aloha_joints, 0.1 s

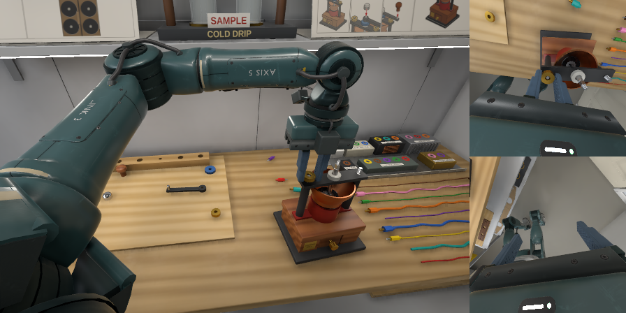R joints -3 117 35 124 -50 98 -134, 291 -299 1080, 0 0 -100, 0 -100 0, 110. L joints 104 32 -94 93 -77 93 98, 475 123 964, -1 -1 -100, 60 -80 0, 24. Torso joints 312. Base. Head 35 35. Camera 102 50 1257, 67 46 -58, 57 -82 0
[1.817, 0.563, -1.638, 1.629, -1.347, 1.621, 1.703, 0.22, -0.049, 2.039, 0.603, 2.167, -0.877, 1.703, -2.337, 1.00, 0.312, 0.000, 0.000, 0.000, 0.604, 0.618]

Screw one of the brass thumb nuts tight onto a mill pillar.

[1.794, 0.566, -1.608, 1.630, -1.364, 1.637, 1.227, 0.00, -0.050, 2.038, 0.602, 2.169, -0.878, 1.701, -2.336, 1.00, 0.313, 0.000, 0.000, 0.000, 0.603, 0.618]
